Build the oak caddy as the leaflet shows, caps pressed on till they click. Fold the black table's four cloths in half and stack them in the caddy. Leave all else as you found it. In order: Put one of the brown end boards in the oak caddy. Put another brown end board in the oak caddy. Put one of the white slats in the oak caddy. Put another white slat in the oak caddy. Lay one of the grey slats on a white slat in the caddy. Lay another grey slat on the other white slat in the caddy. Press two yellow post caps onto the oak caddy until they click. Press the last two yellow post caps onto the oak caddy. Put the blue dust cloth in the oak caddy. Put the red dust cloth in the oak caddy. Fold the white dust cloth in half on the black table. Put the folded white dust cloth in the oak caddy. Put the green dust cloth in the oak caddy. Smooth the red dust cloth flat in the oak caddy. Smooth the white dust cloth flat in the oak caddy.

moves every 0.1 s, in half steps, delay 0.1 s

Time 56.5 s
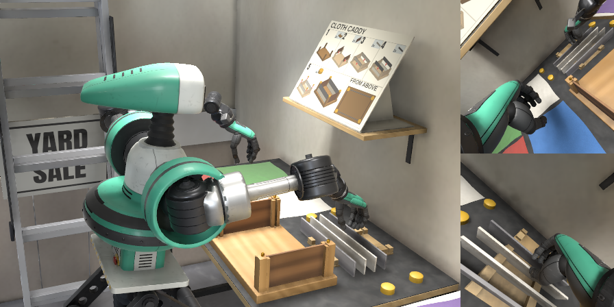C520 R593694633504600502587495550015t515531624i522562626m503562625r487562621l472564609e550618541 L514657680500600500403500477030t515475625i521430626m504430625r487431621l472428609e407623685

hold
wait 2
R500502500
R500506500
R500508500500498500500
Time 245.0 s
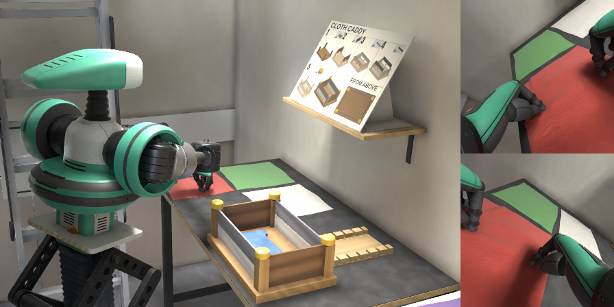C520 R473712740497599512593498537000t515552623i524545624m507554625r490543556l478542551e483645647 L460710778506599490407502462000t515450624i525453625m506450625r490457556l478458551e376649717

R494490497t502505496i499502500m499500498r500499502l500500502 L500488504t502492495i498499499m500498497r500502504l501501503
R496490497t501478502i501526503m500515500r500498506l501497505 L499488503t500524502i501478502m501477501r500504505l501503505
Rt500461502i501535502m501527500r500498509l501498508 Lt500539502i501469501m501473501r500502508l501502507
Rt502464503i501533501m500523501 Lt501537502i500474501r500501506
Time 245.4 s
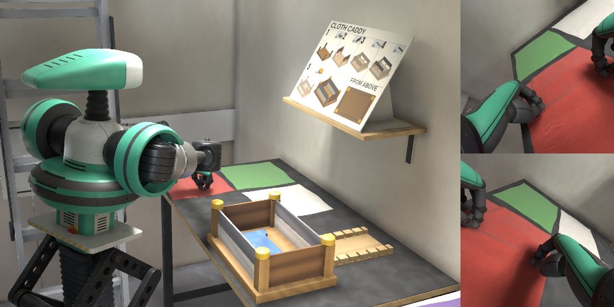C520 R472710740497599512593498537000t514545622i524556626m506562624r490541560l478540554e484644647 L460708779506599490407502462004t515458624i525442626m506437625r490460560l479460555e376649718

Rt500474500i499518498m500516500r500499504l500500503 Lt500523499i498482499m500485500l500500503
Ri499507499l500500501 Lr500500502l500500502
hold
Rt500498500 Lt500501500
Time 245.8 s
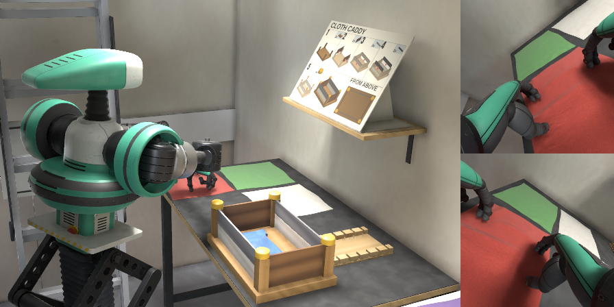C520 R472710740497599512593499537057t515511624i524583625m507583625r490540566l478539559e484644647 L460708779506599490407502462057t515489624i524418626m506417626r490460565l479461559e376649718

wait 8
R500500500 L500500500
R500504500 L500504500
R500508500 L500508500
R500506500
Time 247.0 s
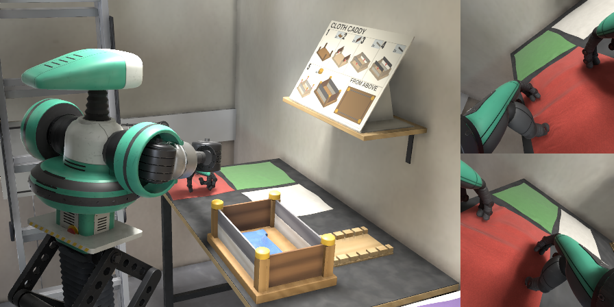C520 R473711740497599512593499537059t515510624i524584625m507584625r490540566l478539559e484645647 L460709779506599490407502462058t515490625i523417626m506416626r490460566l479461560e376649718

hold
hold
L501500497
R500502500 L501504497
R500506500 L500506500
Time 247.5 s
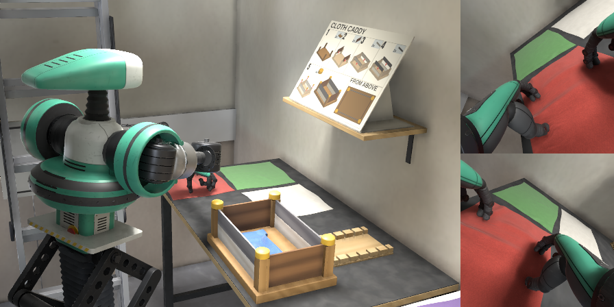C520 R473711740497599512593499537059t515510624i524584625m507584625r490540566l478539559e483645647 L460710779506599490407502462058t515490625i523417626m506416626r490460566l479461560e376649717

R500508500 L500506500
L500508500498500501500
Rm500500501 L500510500
hold
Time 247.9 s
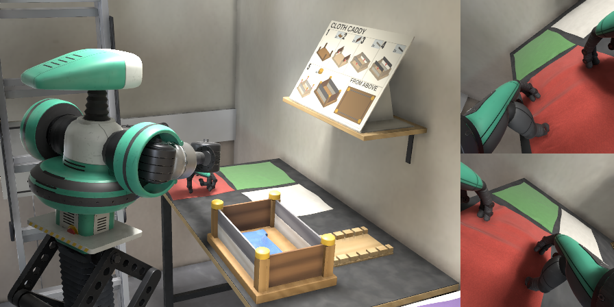C520 R473712740497599512593499537059t515510624i524584625m507584625r490540566l478539559e483645647 L460710779507599490407502462058t515490625i523417626m506416625r490460566l479461560e377649717

hold
hold
Rt500501501m499499501 L499510498
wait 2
Rt500504500i500495500m500495500 Lt501495500i500505500m500505500
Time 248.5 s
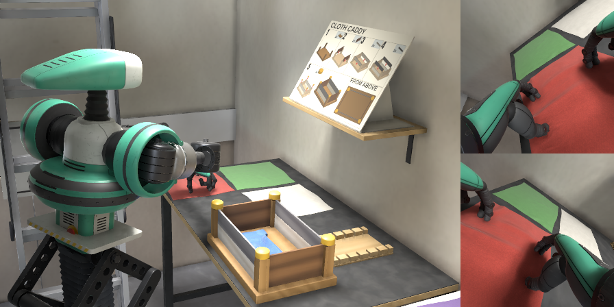C520 R472711740497599512593498537058t515510625i524584625m506584626r490540566l478539559e483645648 L460710779507599490407502462058t515490624i523417626m506417625r490460566l479461560e377650717

R500508500t500503500
Ri500495500
Ri500495500m500499500 Li500505500
R500506500i500495500 L497508499i500505500
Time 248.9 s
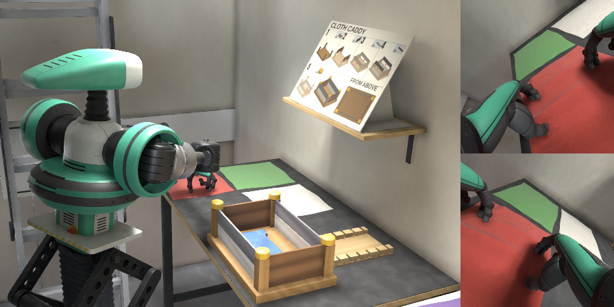C520 R473711740497599512593498537055t515510625i524578625m506583626r490540566l478539559e483645648 L460710779507599490407502462055t515490625i523422626m506417625r490460566l479461560e377650717

Rt500499500i500495500 Lt501500500i500506500m500501500
Ri500495500 Li500506500
Ri500495500m500499500 Lt500501500i500506500
Ri500495500 Li500506500
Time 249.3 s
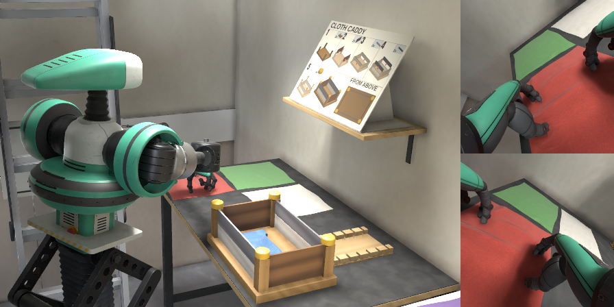C520 R473711740497599512593498537052t515510625i524572625m506583626r490540566l478539559e483645648 L460710779507599490407502462051t515489624i523429626m506417625r490460566l479461560e377650717

R500508500i500495500 Li500506500m500500501
Ri500495500 L497510499i500506500
R499506498i500495500 Li500506500
Ri500495500 Li500506500
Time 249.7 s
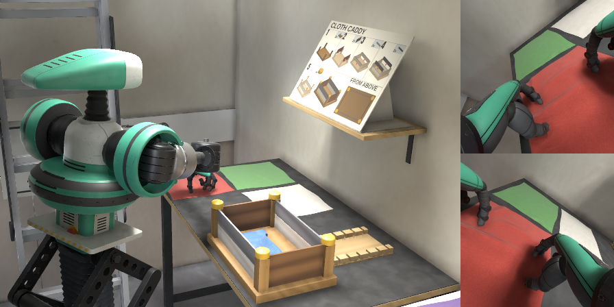C520 R473711740497599512593499537049t515510625i524566625m506583625r490540566l478539559e483645648 L460710779507599490407502462047t515489624i523436626m506417625r490460566l479461560e377650717

R500508500i500495500 Li500506500
Ri500494500 L497508499i500506500
Ri500494500 Li500507499
Ri500494500 L498510501i500507499
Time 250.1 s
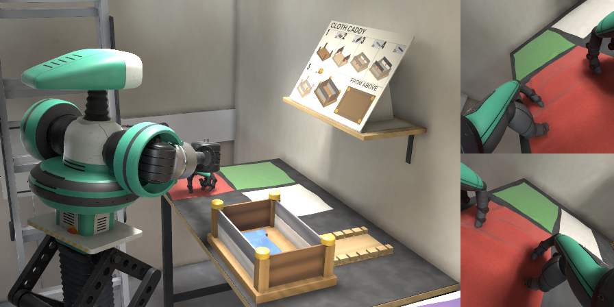C520 R473711740497599512593499537046t515510625i524559626m506583625r490540566l478539559e483645647 L460710779507599490407502462043t515489624i524444626m506417625r490460566l479461560e377650717

Ri499494500 Li500506500
Ri499494500 Li500505500
Ri500494500 Li500505499
Ri500494499 L497508499t501482498i498506497m500508499r500500499l500500499
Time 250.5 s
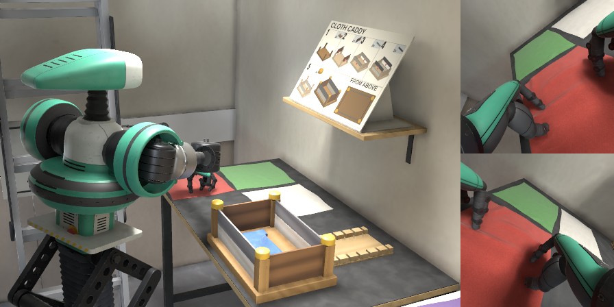C520 R473711740497599512593499537043t515510625i524552626m506583625r490540566l478539559e483645647 L460710779507599490407503462040t515489624i524450626m506418625r490460566l479461560e377650717

Rt501517498i498492497m500492499r500500499l500500499 Lt502466493i496512494m500516497r500500497l500500497
Rt502533493i496487493m499484496r500500497l501500497 Lt504456486i494516491m500523494l501500497
R500506500t504545487i494484491m499477494 L497508499t504467487i495514493m499521494r500500497
Rt503537486i495487492m499480494r500500497 L498506501t504472488i494513493m499513496r500500497l501499498
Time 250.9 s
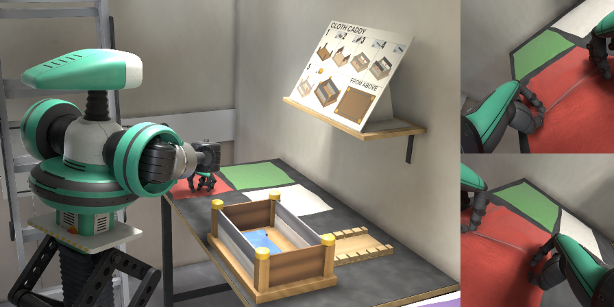C520 R472712740497599512593499537012t516529622i522540621m506572623r490540564l479539557e483645647 L460711778506599489407502462002t514464620i523457623m506436621r490460563l479461557e377650717

R500502500t503526489i495490495m500487497r500500497l501500498 Li494514492m500507499l500500498
R500502500t505524490i495488494m500492499l501500498 L500506500t506482492m500507499r500500497l500500498
R500500500t503486506i502506502m501509506r500500504l500500504 L500500500t506482492r500500497l500500498
Rt503488506i501504502m501508505 Lt507481491m500508498l500499498
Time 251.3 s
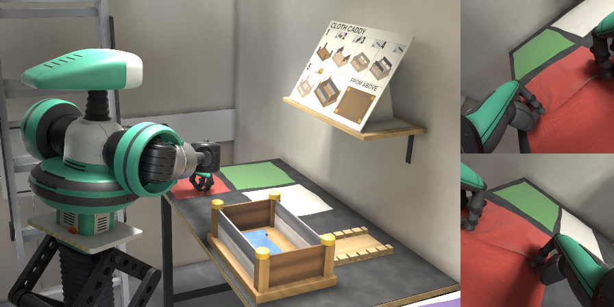C520 R473712740497599512593499537000t512544618i522541622m506558620r490540561l479539555e483645647 L460711778506599489407502462000t512455618i522460622m506443621r490460560l479460555e377650717

Rt505505500i499497498m500499501r500501502l500500502 Lt507480490m500509497r500499498l500499498
Rt506524490i496489494m499489497r500501498l500500498 Lr500499498l500499498
Rt507532483i494484491m499485493r500500497 Lt507480489m500509496
Rt507527485i494485492m500489495r500500497l501500497 Lt506479489m499510496r499499499l500499499
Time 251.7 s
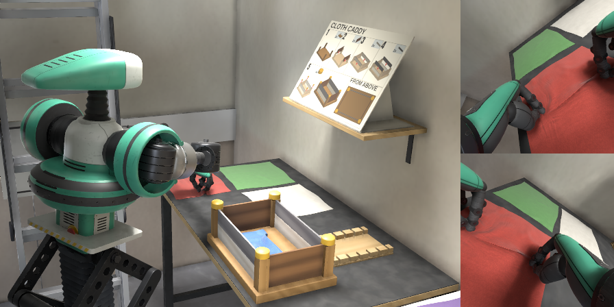C520 R473712740497599512593499537000t512544620i522543623m505557622r490540563l479539557e483645647 L460711778506599489407502462000t513454619i522459622m506443622r490459557l478459552e377650717

Rt507525486m500490495r500500497 Ll500499499
Rt507525486m500488495r500500497l501501498 Lr500499499
R500496500m499488495r500500497l500500498 L500498500m500510495r500498499
R500490500t507526486l500500498 L500492500t507480489
